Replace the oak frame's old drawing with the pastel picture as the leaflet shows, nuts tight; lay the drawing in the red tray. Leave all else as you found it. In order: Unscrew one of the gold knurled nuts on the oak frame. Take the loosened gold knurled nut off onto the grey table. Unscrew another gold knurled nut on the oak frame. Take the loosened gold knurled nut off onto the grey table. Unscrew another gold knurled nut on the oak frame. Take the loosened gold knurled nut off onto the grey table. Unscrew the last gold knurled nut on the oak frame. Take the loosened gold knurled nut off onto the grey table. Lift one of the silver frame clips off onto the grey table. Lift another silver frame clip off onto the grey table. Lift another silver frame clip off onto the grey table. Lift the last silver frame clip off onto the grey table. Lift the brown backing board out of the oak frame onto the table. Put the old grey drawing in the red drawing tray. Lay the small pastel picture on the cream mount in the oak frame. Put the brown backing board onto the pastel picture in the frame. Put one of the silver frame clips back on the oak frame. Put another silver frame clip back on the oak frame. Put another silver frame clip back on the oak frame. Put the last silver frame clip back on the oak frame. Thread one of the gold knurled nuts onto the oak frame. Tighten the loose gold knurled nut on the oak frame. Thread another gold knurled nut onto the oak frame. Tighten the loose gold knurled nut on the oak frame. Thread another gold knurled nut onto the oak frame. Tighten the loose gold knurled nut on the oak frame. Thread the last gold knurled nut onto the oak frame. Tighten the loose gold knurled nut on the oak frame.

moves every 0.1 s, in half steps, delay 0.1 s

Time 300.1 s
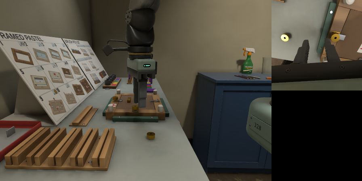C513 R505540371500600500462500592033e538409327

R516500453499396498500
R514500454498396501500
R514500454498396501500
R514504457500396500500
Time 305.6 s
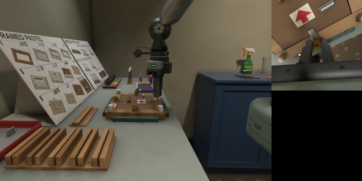C513 R522543409500600500544500590018e578415391

R500512500e507514517
R500512500e503512514
R499510498
R500506500500506500500
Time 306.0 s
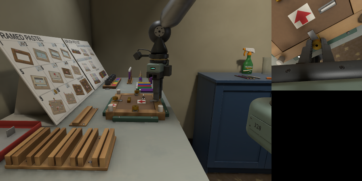C513 R521546409500600500544500590018e578418394

R500502500500548500500
R500502500500592500500
R500502500500610500500
R502502499500614500500
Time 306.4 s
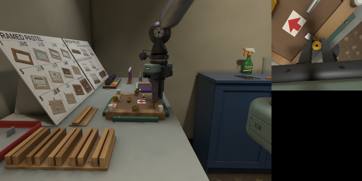C513 R521546409500600500580500560018e575416392

R502502499500614500500
R502502499500614500500
R502502499500614500500
R502502499500614500500
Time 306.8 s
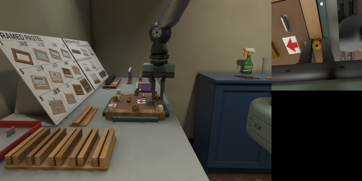C513 R521546409500600500597500476018e568413385

R501502497499614498500
R501502497499614498500
R501502497500614500500
R501502497500612500500
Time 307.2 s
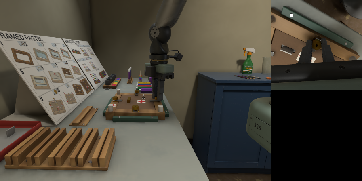C513 R522546409500600500543500410018e561411379

R501502497499612498500
R499502498499614498500
R499502498500614500500
R499502498500614500500
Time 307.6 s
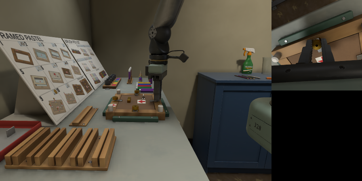C513 R522546409500600500458500409018e554411373

R499502498500614500500
R499502498500612500500
R499502498500614500500
R500502500500614500500
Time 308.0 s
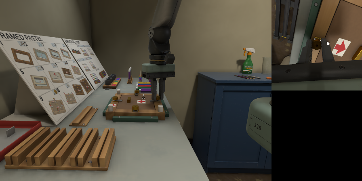C513 R521546409500600500403500475018e548411367

R500502500500612500500
R500502500500612500500
R500502500500614500500
R500502500500614500500
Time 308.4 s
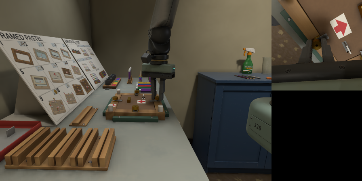C513 R521546409500600500419500558018e541413361

R500502500500614500500
R500502500500614500500
R500502500500614500500e471516475
R500502500500614500500
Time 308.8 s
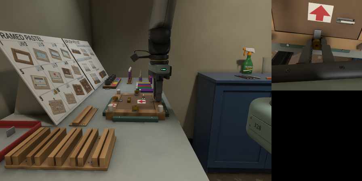C513 R521546409500600500493500600018e534416355

R500502500500614500500
R500502500500610500500
R500502500500586500500
R500500500500558500500e473520478
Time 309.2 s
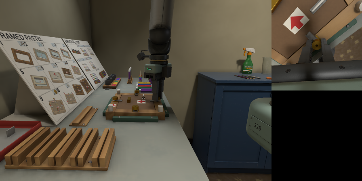C513 R521546409500600500570500571018e527420348

R500500500500530500500
hold
hold
R500500500500500500512
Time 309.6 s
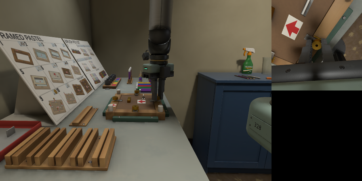C513 R521546409500600500583500556018e523423345

hold
hold
hold
R500500500500492500500
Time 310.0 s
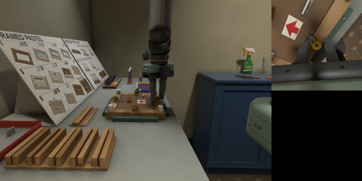C513 R521546409500600500583500556030e523423345

R502500499500450500500
R502500499500406500500
R500498500500388500500
R500498500500386500500
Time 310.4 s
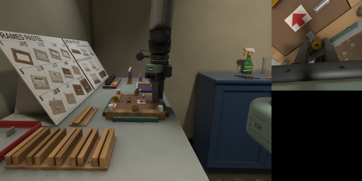C513 R522546409500600500547500588030e526420348

R500500500500386500500
R500500500500386500500
R500500500500384500500
R500500500500384500500
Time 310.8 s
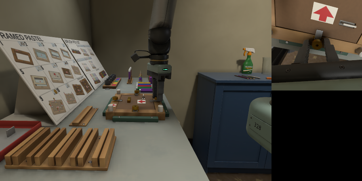C513 R521546409500600500461500592030e534416355

R500500500500386500500
R500500500500386500500
R500500500498386501500
R500500500498386501500
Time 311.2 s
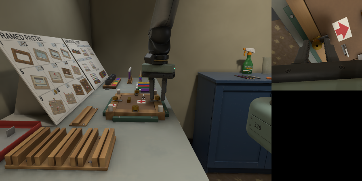C513 R522546409500600500404500527030e541413361

R500500500500386500500
R500500500500386500500
R500500500500386500500
R500498500500386500500
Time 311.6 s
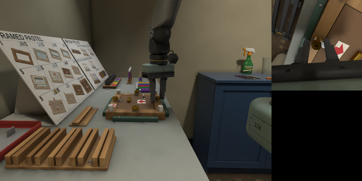C513 R521546409500600500418500443030e548411367

R500500500500386500500
R500500500500386500500
R500500500500386500500
R500500500500386500500
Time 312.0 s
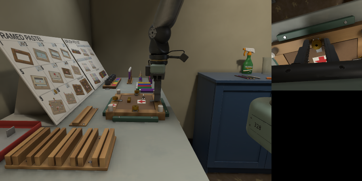C513 R521546409500600500493500400030e554411373

R500500500500386500500
R500500500500386500500
R500500500500386500500
R500500500500386500500
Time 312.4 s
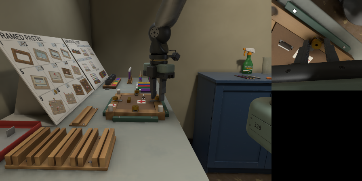C513 R521546409500600500573500431030e561411379

R500500500500386500500
R502502499500386500500
R500502500500386500500
R500500500498390501500
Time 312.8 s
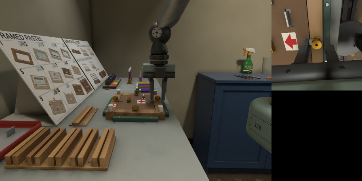C513 R522546409500600500599500513030e567413385

R500500500498412501500
R500500500500440500470
R500500500500470500500
R500500500500492500500
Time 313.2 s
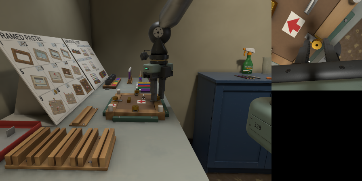C513 R522546409500600500575500566019e573415390

hold
R500500500500508500500
R500500500500550500500
R500500500500594500500
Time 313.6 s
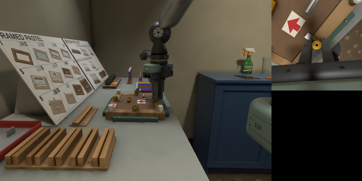C513 R522546409500600500579500562018e573415390

R500500500500612500500
R500500500500614500500
R500500500500614500500
R500500500500614500500
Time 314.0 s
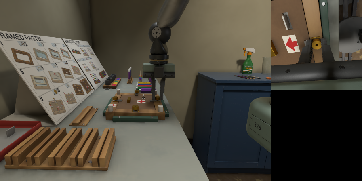C513 R521546409500600500598500481018e567413384

R500500500500616500500
R500500500500616500500
R500500500500614500500
R502500499499614498500
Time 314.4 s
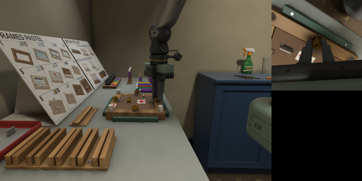C513 R521546409500600500547500412018e560411378

R502500499499614498500
R502500499499614498500
R502500499499614498500
R502500499500614500500
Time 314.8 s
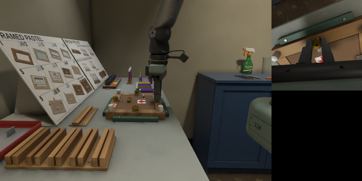C513 R521546409500600500461500408018e553411372

R501500497500614500500
R501500497499614498500
R501500497499614498500
R499500498500614500500
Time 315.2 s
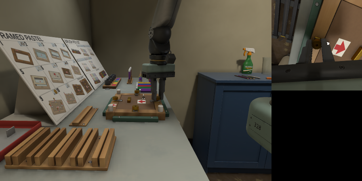C513 R522546409500600500404500472018e547411367

R499500498500614500500
R499500498500614500500
R499500498500614500500
R499500498500614500500
